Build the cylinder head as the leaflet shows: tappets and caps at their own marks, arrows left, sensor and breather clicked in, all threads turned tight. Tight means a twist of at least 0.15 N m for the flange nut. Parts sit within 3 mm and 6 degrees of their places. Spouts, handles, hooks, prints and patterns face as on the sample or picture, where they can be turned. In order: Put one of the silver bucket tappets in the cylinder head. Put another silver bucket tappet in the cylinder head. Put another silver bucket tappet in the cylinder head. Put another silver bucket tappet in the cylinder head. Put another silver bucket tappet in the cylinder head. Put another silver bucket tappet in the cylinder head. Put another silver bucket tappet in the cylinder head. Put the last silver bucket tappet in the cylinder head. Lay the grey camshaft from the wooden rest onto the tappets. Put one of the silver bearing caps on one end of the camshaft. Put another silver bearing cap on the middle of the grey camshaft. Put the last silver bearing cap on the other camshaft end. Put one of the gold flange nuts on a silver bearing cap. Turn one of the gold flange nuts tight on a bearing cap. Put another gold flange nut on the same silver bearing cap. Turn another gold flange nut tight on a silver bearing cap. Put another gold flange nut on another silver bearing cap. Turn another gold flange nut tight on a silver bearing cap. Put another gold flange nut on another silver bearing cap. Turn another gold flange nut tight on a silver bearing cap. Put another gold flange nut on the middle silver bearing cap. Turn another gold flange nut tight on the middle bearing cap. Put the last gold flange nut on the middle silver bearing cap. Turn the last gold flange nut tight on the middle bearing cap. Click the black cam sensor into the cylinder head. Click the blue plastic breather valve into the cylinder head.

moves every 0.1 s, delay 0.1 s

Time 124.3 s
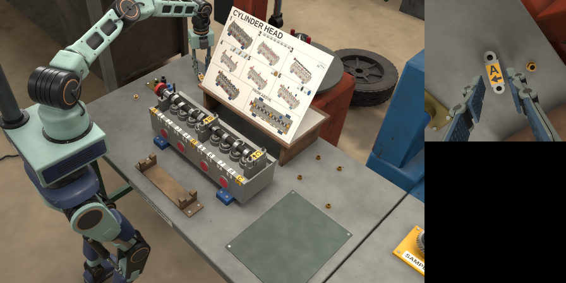C546 R485765615499600500595501532036e424672557

R499512499
R499514499
R499513500
R500510500
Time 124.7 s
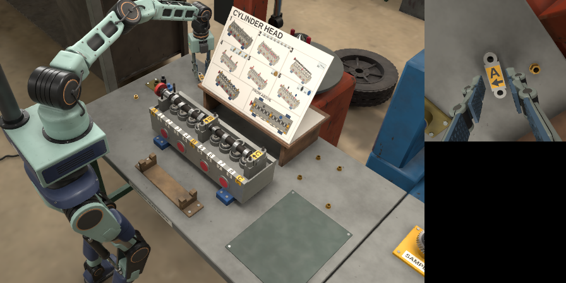C546 R485770615499600500595501532036e424674557

R500506500
R500504500
hold
hold
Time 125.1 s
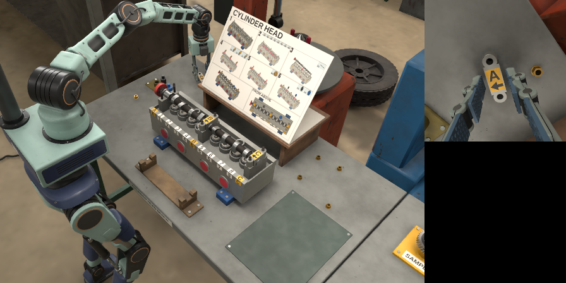C546 R485773615499600500595501532036e425676557

R500500500500500500464
hold
hold
hold
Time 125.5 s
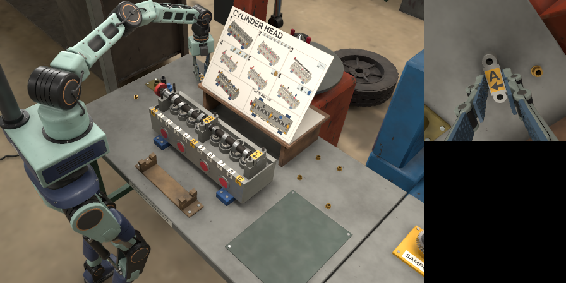C546 R485773615499600500595501532022e425676557

hold
hold
hold
hold
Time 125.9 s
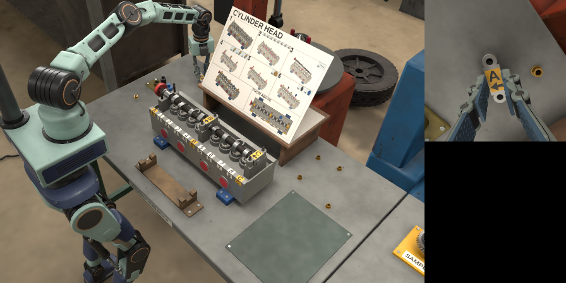C546 R485773615499600500595501532021e425676557

R499496500
R499491498500501500500
R498483496500502500500
R497477492500504500500
R494471484500507500500
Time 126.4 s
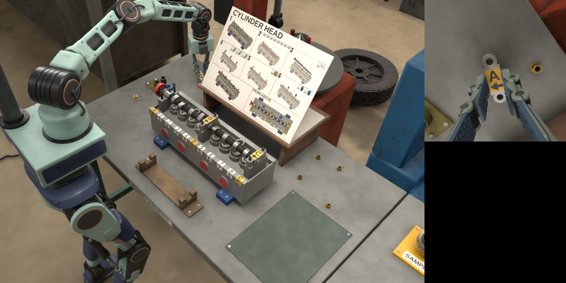C546 R485771614499600500595501531021e423672557

R491467476499510500500e475463501
R489465469499513500500
R487466465499515500500
R486466462499517500500
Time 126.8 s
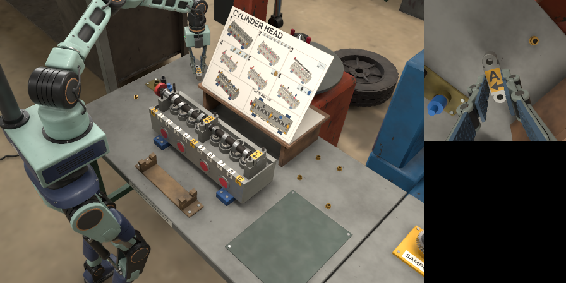C546 R481756605499600501599501516021e413656557

R486467462499517500500
R486467462499517501500
R486466462499516501500
R486465462498516501500
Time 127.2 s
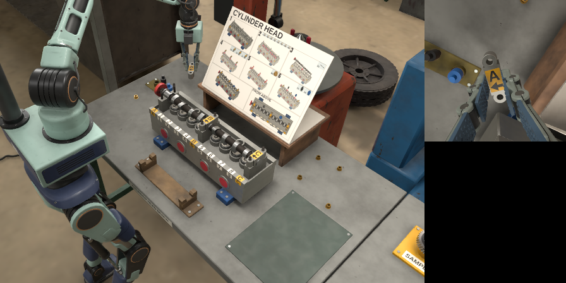C546 R475742589499600502600501492021e402638551

R486466462498517500500e477473483
R486467462499517500500e476475482
R486468462499517500500
R486472461499518501500
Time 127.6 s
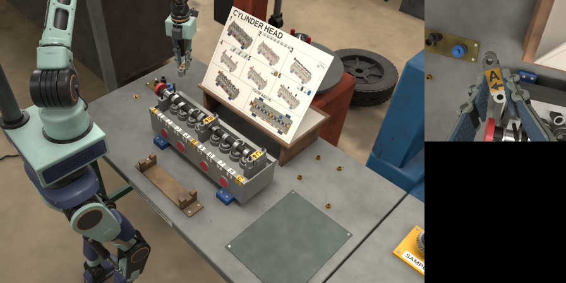C546 R468728572499600501595501468021e392625543

R486478460499518501500
R486486459499518500500
R486494460499517500500
R487500464499516500500
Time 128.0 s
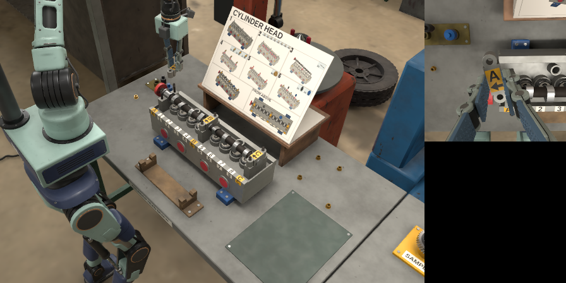C546 R462719555499600501583501444021e384615533

R490504471499513500500
R493505480499509500500
R496504488499505500500
R498502495
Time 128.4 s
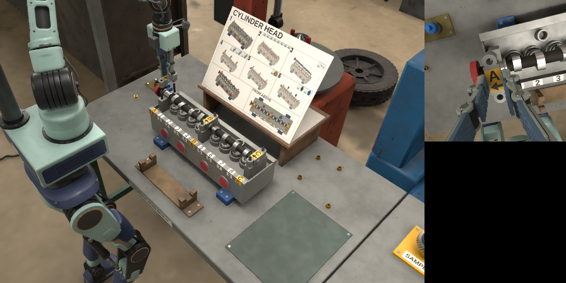C546 R457720542499600501570501429021e380612528

R500500499499501501500
hold
R501500500500500500500
R500500500
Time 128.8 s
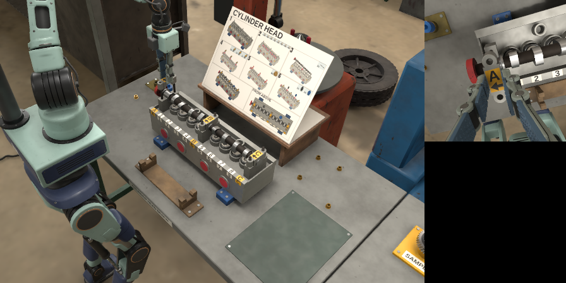C546 R457721541498600500569501427021e380612529

hold
hold
R500502500
R500504500
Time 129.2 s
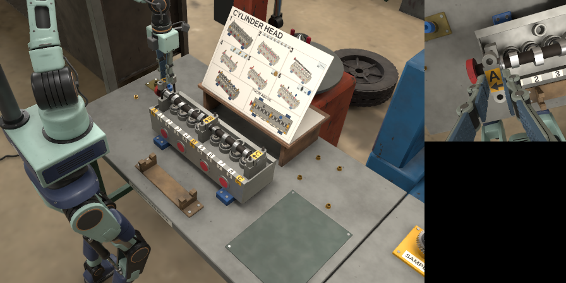C546 R457721541499600500569501428021e380612529

R500506500
R500506500
R499507500
R500507500
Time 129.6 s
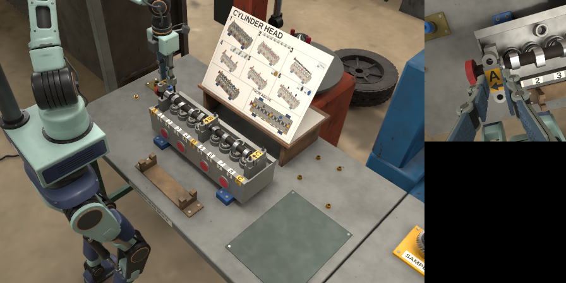C546 R457723541499600500569501428021e380613530

R500509500
R500512500
R500513499
R500512500
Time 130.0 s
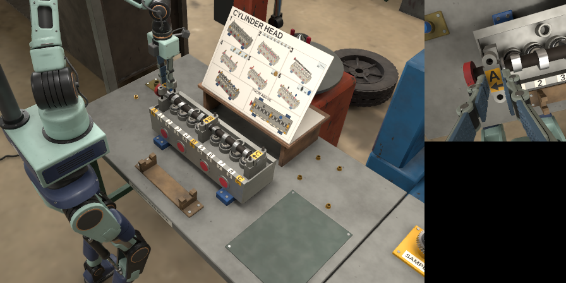C546 R457727541499600500569501427021e382614532

R500510500
R500508500
R500505500
R500503500
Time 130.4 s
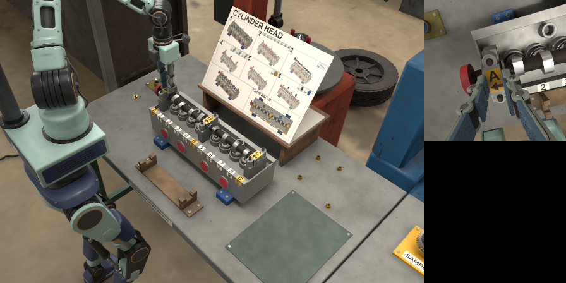C546 R457732541499600500569501428021e383615534

hold
hold
R500501500500500500510
R500501500500500500509
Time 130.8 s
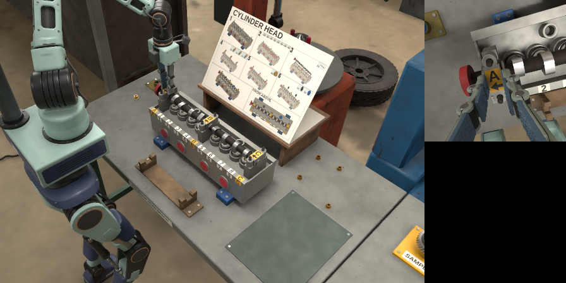C546 R457732541499600500569501428021e384615534

hold
hold
R500496500
R500490500
